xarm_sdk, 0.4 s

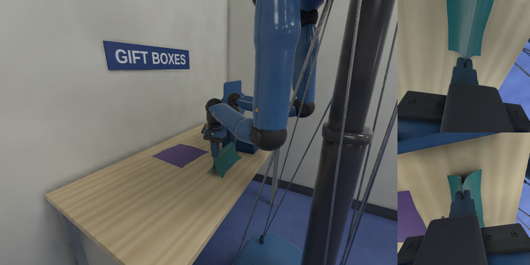R 346 -155 103, 0 0 -100, -100 -3 0, 3. L 340 59 104, 0 0 -100, -100 -3 0, 2. Base. Camera -65 743 471, 56 -77 -31, -82 -57 -4
right.set_servo_cartesian([346.0, -155.2, 103.5, 179.9, 0.3, -88.5])
right.set_gripper_position(23)
left.set_servo_cartesian([339.6, 59.2, 103.9, -179.8, -0.3, -88.2])
left.set_gripper_position(22)
base.move(0.0, 0.0, 0.0)

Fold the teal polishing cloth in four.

right.set_servo_cartesian([349.7, -121.1, 127.5, 179.8, 0.2, -88.4])
right.set_gripper_position(36)
left.set_servo_cartesian([342.4, 93.9, 127.7, -179.9, -0.1, -88.2])
left.set_gripper_position(24)
